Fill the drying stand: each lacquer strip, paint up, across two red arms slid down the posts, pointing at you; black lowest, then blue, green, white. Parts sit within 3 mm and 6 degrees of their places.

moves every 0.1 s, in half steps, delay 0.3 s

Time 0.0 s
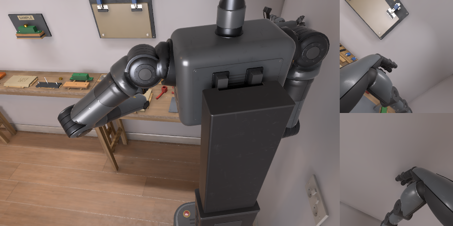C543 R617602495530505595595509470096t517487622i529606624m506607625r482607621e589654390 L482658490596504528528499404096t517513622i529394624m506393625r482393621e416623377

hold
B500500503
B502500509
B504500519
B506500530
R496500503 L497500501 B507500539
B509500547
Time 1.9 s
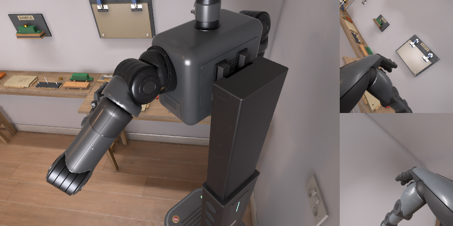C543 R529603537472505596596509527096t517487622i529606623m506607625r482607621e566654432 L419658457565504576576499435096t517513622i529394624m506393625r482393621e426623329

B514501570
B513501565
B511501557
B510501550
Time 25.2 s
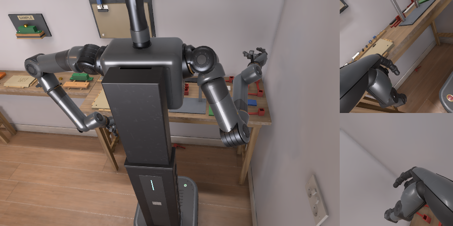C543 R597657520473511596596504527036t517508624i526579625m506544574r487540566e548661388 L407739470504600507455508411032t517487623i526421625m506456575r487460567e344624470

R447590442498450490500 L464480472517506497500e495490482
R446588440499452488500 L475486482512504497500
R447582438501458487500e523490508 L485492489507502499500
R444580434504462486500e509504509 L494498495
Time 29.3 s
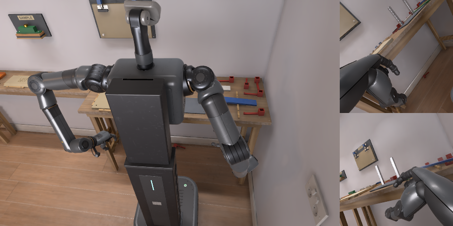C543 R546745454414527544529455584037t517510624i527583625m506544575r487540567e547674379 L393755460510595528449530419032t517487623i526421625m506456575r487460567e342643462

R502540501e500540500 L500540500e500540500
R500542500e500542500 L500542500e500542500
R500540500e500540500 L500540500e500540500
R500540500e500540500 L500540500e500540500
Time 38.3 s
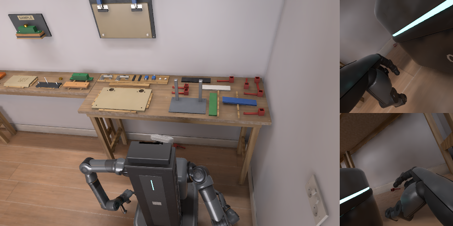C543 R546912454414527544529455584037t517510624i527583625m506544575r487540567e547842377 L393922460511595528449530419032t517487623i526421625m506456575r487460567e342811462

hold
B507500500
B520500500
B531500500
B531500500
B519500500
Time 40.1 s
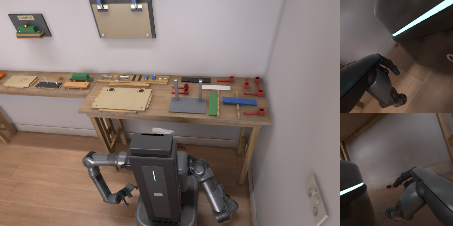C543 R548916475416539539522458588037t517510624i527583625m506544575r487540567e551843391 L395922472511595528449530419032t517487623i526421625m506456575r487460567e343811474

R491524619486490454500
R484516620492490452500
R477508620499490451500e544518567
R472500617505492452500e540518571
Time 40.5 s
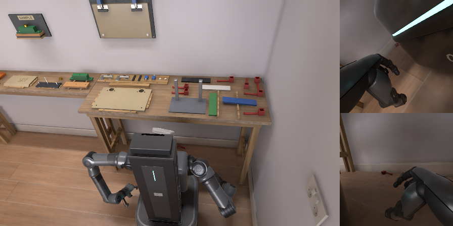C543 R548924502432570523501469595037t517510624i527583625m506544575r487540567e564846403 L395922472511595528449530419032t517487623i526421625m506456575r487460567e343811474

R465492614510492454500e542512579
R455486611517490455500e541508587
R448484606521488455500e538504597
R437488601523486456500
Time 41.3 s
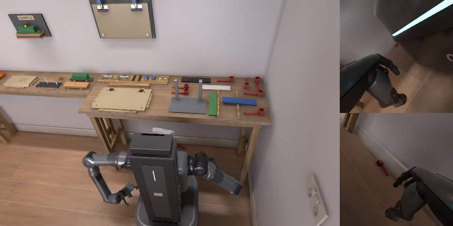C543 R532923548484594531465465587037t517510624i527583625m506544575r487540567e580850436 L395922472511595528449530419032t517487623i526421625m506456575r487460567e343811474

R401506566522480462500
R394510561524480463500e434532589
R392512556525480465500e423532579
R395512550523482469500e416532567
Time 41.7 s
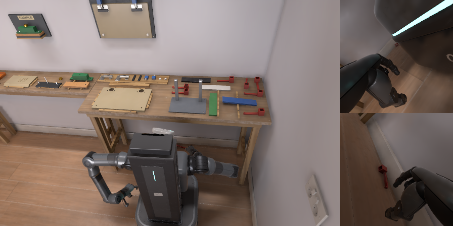C543 R513923566507588547443465575037t517510624i527583625m506544575r487540567e581848466 L395922472510595528449530419032t517487623i526421625m506456575r487460567e343811474

R404512546523484473500e417528554
R421510538521486479500
R436508530517488483500
R454506523512490488500
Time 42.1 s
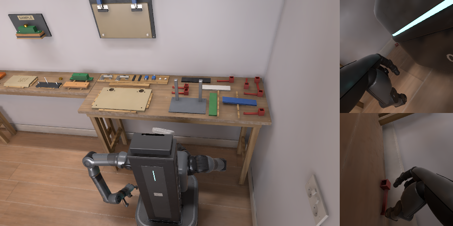C543 R491925579521575563425470560037t517510624i527583625m506544575r487540567e565855483 L395922472511595528449530419032t517487623i526421625m506456575r487460567e343811474

R470504512508494493500
R486502507
R495500502500498500500
R500500500
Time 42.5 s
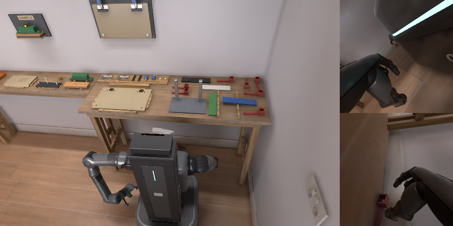C543 R479927586523564573417473550037t517510624i527583625m506544575r487540567e551859491 L395922472511595528449530419032t517487623i526421625m506456575r487460567e343811474

hold
R502502501t500503500i500498500
R506510511t500505500i500495500
R510520522500498500500
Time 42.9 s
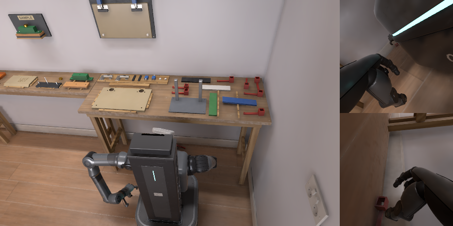C543 R478927586523563574417473549037t517510624i527583625m506544575r487540567e549859492 L395922472511595528449530419032t517487623i526421625m506456575r487460567e343811474

R511530529500496500500t500504500i500495500
R511532534499496502500i500495500
R512530532t500503500i500494500
R508524526t500503500i500494500
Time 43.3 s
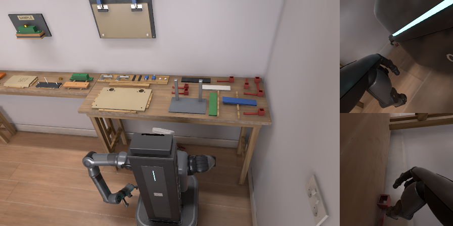C543 R479930589522563574416473548030t517514624i526578625m506544575r487540567e547859493 L395922472511595528449530419032t517487623i526421625m506456575r487460567e343811474

R504516520498500499500t500504500i500494500
R505510513t500505500i500494500
Rt500505500i500494500
R502502501t500505500i500494500
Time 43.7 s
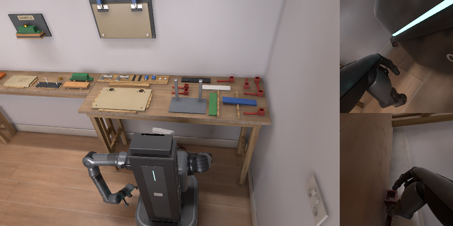C543 R481936596521564574416473547022t517518624i526570625m506544575r487540567e540856499 L395922472511595528449530419032t517487623i526421625m506456575r487460567e343811474

Rt500505500i500494500
Rt500504499i500495499
Rt501513497i499487495m500500498r500500498
Rt502522494i498479491m500500497r500500497
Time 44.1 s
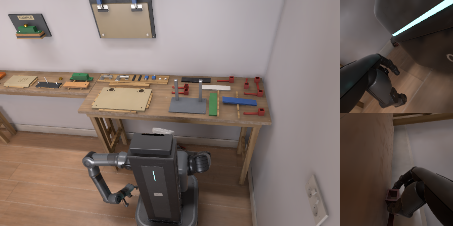C543 R481936597521564574416473547016t517522624i525565626m506544575r487540567e539856500 L395922472511595528449530419032t517487623i526421625m506456575r487460567e343811474

Rt503525493i498478491
Rt504525493i498477491m500500497r500500497
Rm500500497r500500497
Rm500500497
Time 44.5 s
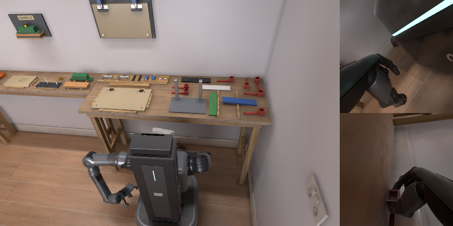C543 R481937597521564574416474547013t515524624i525563625m506544572r487540564e539856500 L395922472511595528449530419032t517487623i526421625m506456575r487460567e343811474

R500498500t506525493m500500497r500500497
R497488492
R497474483m500500497r500501497
R504458469496500505500
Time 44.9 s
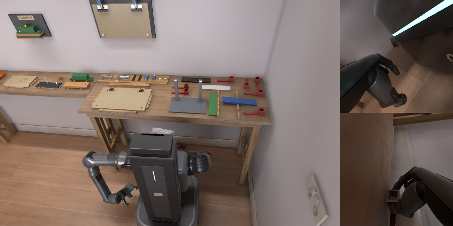C543 R481936597521564574416474547013t515524624i525563625m506544569r487540561e539856500 L395922472511595528449530419032t517487623i526421625m506456575r487460567e343811474

R517448453489502508500m500500497r500501498e578500461
R542450438480504515500e596486454
R562460428470504521500e606470452
R576468423466504526500t506525493m500501499r500501499e607456451
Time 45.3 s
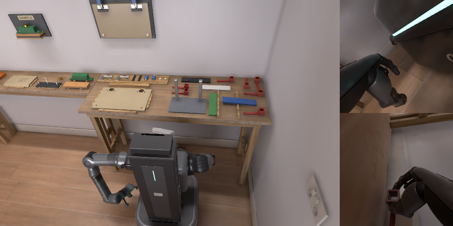C543 R482930591520566572416473548013t515524624i525563625m506544566r487541558e546857496 L395922472511595528449530419032t517487623i526421625m506456575r487460567e343811474

R583474422464506530500e600448445
R585478422465506532500e588450435
R585480422464506534500e576456423
R584480420464508534500e561466407
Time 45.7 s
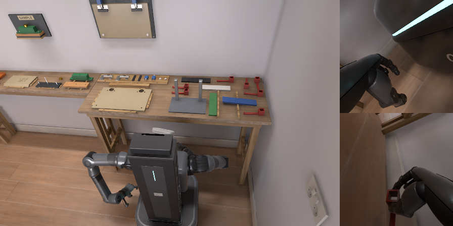C543 R495922575509583555423471556013t515524624i525563625m506545564r487542557e568851486 L395922472511595528449530419032t517487623i526421625m506456575r487460567e343811474

R580482418466508535500
R577482415470508537500
R576484412472510537500
R573484410473512538500
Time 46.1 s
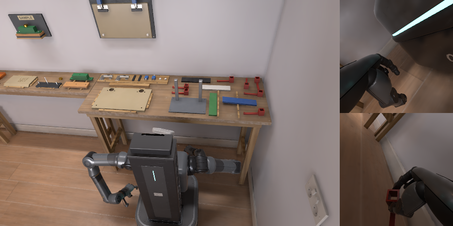C543 R512918557489594532434469568013t515524624i525563625m506545563r486543556e585842469 L395922472511595528449530419032t517487623i526421625m506456575r487460567e343811474

R569484409475512539500e499484389
R565486402478514543500e492482390
R561488398481516542500t507525492e486478398
R554490397484518543500
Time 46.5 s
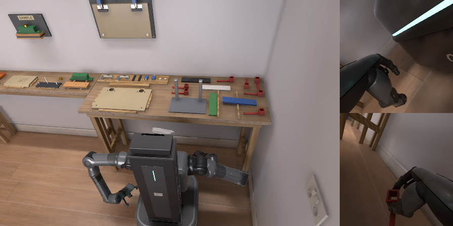C543 R527914537464592516448466579013t515524624i525563625m506545563r486543556e590837445 L395922472511595528449530419032t517487623i526421625m506456575r487460567e343811474

R550492393488520545500
R543498390490520544500
R536502384495522544500
R529506381499524544500
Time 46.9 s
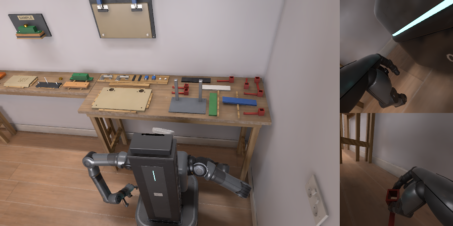C543 R538910515438578511469463588013t517524624i525564625m506545563r486543556e587832422 L395922472511595528449530419032t517487623i526421625m506456575r487460567e343811474

R523508380502526543500
R517510387506526540500
R512512398506524534500
R506512412506520529500
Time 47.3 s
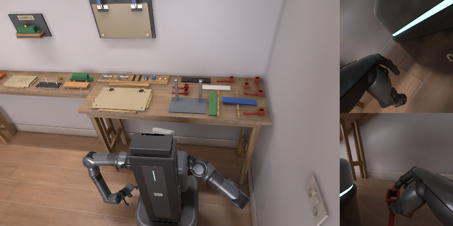C543 R545909491419555522497458591013t517524623i525564625m506545563r486543556e578829405 L395922472511595528449530419032t517487623i526421625m506456575r487460567e343811474

R502510428507516523500
R500508447506512516500
R500506467504508511500
R499504484
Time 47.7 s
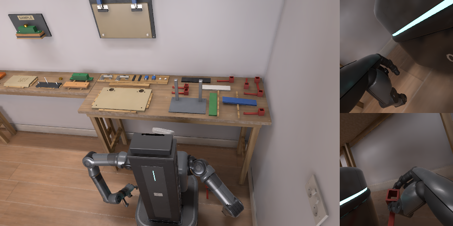C543 R547910471414534539522455587013t517524623i525564625m506545563r486543556e568831395 L395922472511595528449530419032t517487623i526421625m506456575r487460567e343811475

R500502496
hold
hold
R500498500
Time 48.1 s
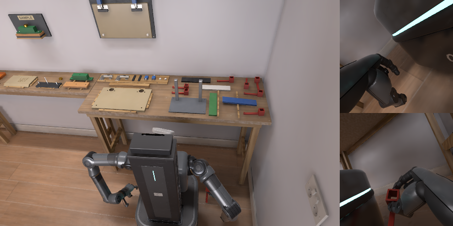C543 R547911465415527545530455584013t517524623i525564625m506545563r486543556e564833393 L395922472511595528449530419032t517487623i526421625m506456575r487460567e343811474

R500496500 L500496500
R500490500e496494498 L500490500e500490500
R500484500e496486498 L500484500e500484500
R498478499e498478499 L500478500e500478500
R500472500e500472500 L500472500e500472500
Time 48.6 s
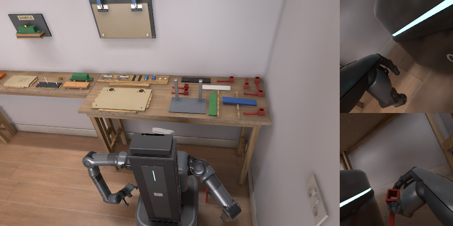C543 R547910465414527544529455584013t517524623i525564625m506545563r486543556e564833393 L395922472511595528449530419032t517487623i526421625m506456575r487460567e343811474

R500466500e500466500 L500466500e500466500
R500460500e500460500 L500460500e500460500
R500454500e501454498 L500454500e500454500
R500448500e502450496 L500448500e498448499
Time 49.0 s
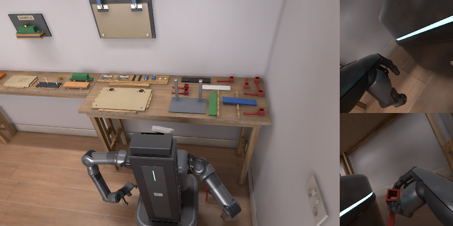C543 R547905465414527544529455584013t517524623i525564625m506545563r486543556e564828393 L395917472510595528449530419032t517487623i526421625m506456575r487460567e343806474

R500454500e501456498 L500454500e500454500
R500458500e500460500 L500460500e500460500
R500460500e499462502 L500460500e500460500
R500458500e500458500 L500458500e500458500
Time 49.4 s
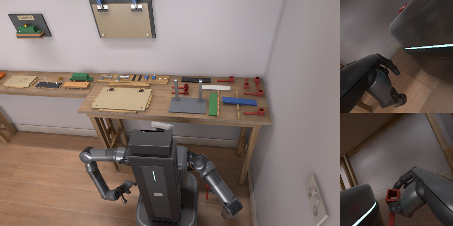C543 R547894465414527544529455584013t517524623i525564625m506545563r486543556e564816392 L395905472510595528449530419032t517487623i526421625m506456575r487460567e343793474

R500458500e500458500 L500458500e500458500
R500458500e500458500 L502458501e500458500
R500458500e500458500 L500456500e500456500
R500460500e500460500 L500460500e500460500
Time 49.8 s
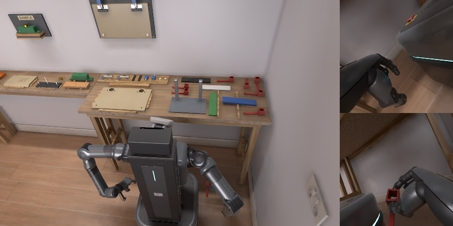C543 R547886465414527544529455584013t517524623i525564625m506545563r486543556e564809392 L395898472510595528449530419032t517487623i526421625m506456575r487460567e343787474

R500462500e500462500 L500462500e500462500
R500462500e500462500 L500462500e500462500
R500462500e500462500 L500462500e500462500
R500460500e500462500 L500462500e500462500
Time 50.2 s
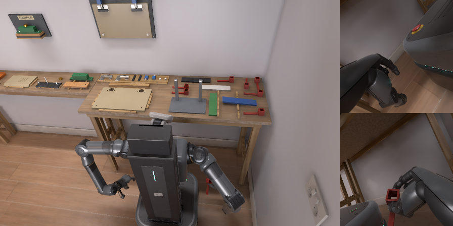C543 R547877465414527544529455584013t517524623i525564625m506545563r486543556e564800392 L395888472510595528449530419032t517487623i526421625m506456575r487460567e343777474

R500460500e500462500 L500462500e500462500
R500460500e500462500 L500460500e500460500
R500460500e500462500 L500460500e500460500
R500462500e500462500 L500462500e500462500
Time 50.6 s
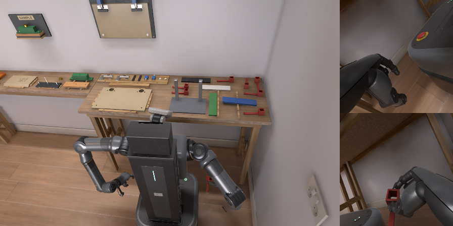C543 R547869465414527544529455584013t517524623i525564625m506545563r486543556e564791392 L395880472510595528449530419032t517487623i526421625m506456575r487460567e343769474

R500464500t505524493i498476490e501464503 L500464500e500464500
R500462500e501462503 L500460500e500460500
R500458500e499460502 L500458500e500458500
R500456500e500458500 L500458500e500458500
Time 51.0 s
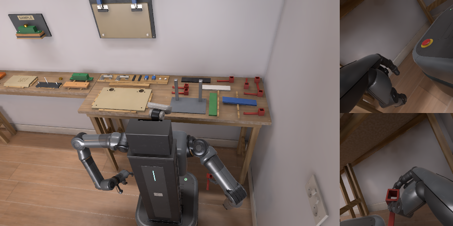C543 R547860465414527544529455584013t517524623i525564625m506545563r486543556e564783392 L395871472511595528449530419032t517487623i526421625m506456575r487460567e343760474

R502458501e500458500 L500460500e500460500
R502458501e500458500 L500458500e500458500
R500456500e500456500 L500454500e500454500
R498454499e500456500 L500454500e500454500
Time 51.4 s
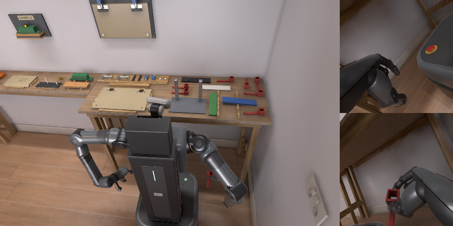C543 R547851465414527544529455584013t517524624i525564625m506545563r486543556e564774392 L395862472510595528449530419032t517487623i526421625m506456575r487460567e343751474

R500456500e500456500 L500456500e500458500
R500458500e500458500 L500458500e500458500
R500458500e500460500 L500458500e500458500
R500460500e500460500 L500460500e500460500
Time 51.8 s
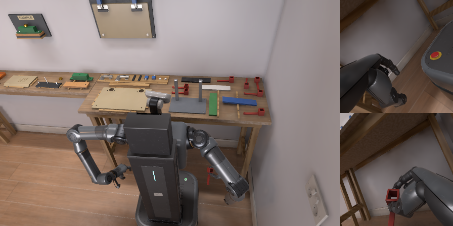C543 R547842465414527544529455584013t517524624i525564625m506545563r486543556e564764392 L395853472510595528449530419032t517487623i526421625m506456575r487460567e343742474

R500462500e499462502 L500462500e500462500
R500458500e500458500 L500458500e500458500
R500456500e500456500 L500456500e500456500
R500458500e500458500 L500458500e500458500
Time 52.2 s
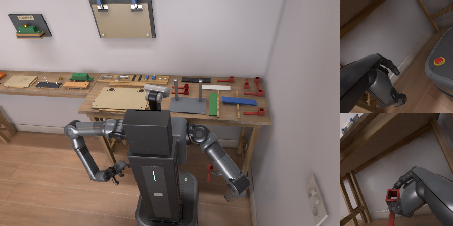C543 R547833465414527544529455584013t517524624i525564625m506545563r486543556e564755392 L395844472510595528449530419032t517487623i526421625m506456575r487460567e343733474

R500460500e500460500 L500460500e499460502
R500460500e500460500 L500460500e500460500
R500460500e500460500 L500462500e500462500
R500462500e499464502 L500464500e502464501
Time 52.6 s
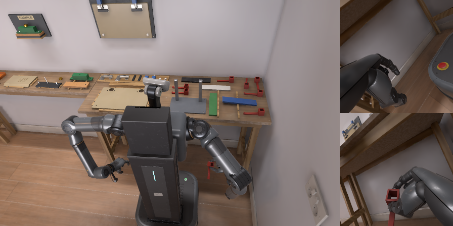C543 R547824465414527544529455584013t517524624i525564625m506545563r486543556e564746392 L395835472510595528449530419032t517487623i526421625m506456575r487460567e343724474

R500470500e497470505 L500470500e501470503
R500476500e500476504 L500476500e501476503
R500482500e501482503 L500482500e500482500
R500490500 L500488500
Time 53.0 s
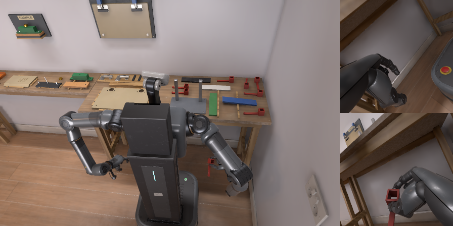C543 R547815465414527544529455584013t517524624i525564625m506545563r486543556e564738392 L395826472510595528449530419032t517487623i526421625m506456575r487460567e343715474

R500494500
hold
hold
hold
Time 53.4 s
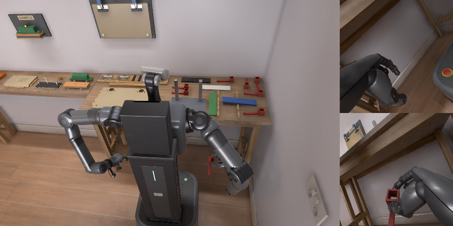C543 R547811465414527544529455584013t517524624i525564625m506545563r486543556e564734393 L395822472511595528449530419032t517487623i526421625m506456575r487460567e343711474

R500498500 L500498500
R500492500e500494500 L500492500e499492502
R500486500e500486500 L500486500e499486502
R500480500e499480502 L499480502e500480500
R500474500e499474502 L499474502e500474500
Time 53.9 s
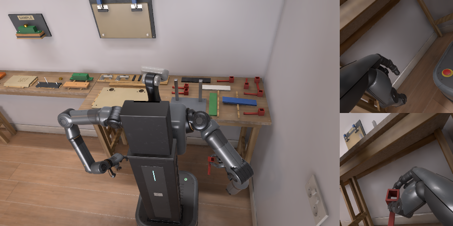C543 R547811465414527544529455584013t517524624i525564625m506545563r486543556e564733393 L395822472511595528449530419032t517487623i526421625m506456575r487460567e343711474

R500468500e500468500 L500468500e500468500
R500462500e501462498 L500462500e500462500
R500454500e501456498 L500456500e500456500
R500450500e501452498 L500450500e498450499
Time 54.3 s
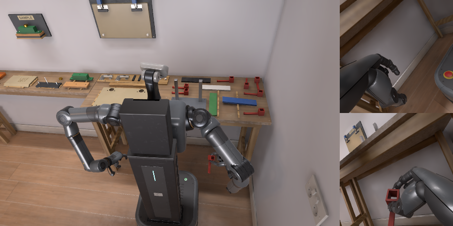C543 R547806465414527544529455584013t517524624i525564625m506545563r486543556e564729393 L395817472511595528449530419032t517487623i526421625m506456575r487460567e343707474

R500448500e502450496 L500448500e498448499
R500456500e501456498 L500456500e500456500
R500462500e500462500 L500462500e500462500
R500462500e500464500 L500462500e500462500
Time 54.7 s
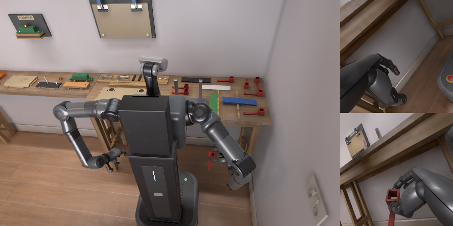C543 R547796465414527544529455584013t517524624i525564625m506545563r486543556e564720392 L395807472510595528449530419032t517487623i526421625m506456575r487460567e343697474

R500462500e500464500 L500462500e500462500
R500462500e500462500 L500462500e500462500
R500462500e499464502 L500462500e500464500
R500460500e499460502 L500460500e500460500
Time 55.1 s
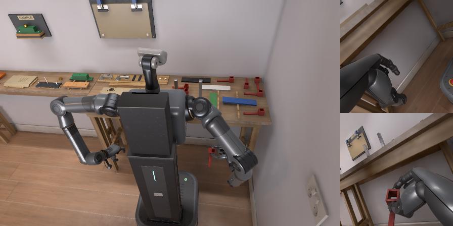C543 R547787465414527544529455584013t517524624i525564625m506545563r486543556e564710392 L395798472511595528449530419032t517487623i526421625m506456575r487460567e343688474

R500458500e500458500 L500458500e500458500
R500458500e500458500 L500458500e500458500
R500456500e500458500 L500456500e500456500
R500454500e500456500 L500454500e500456500
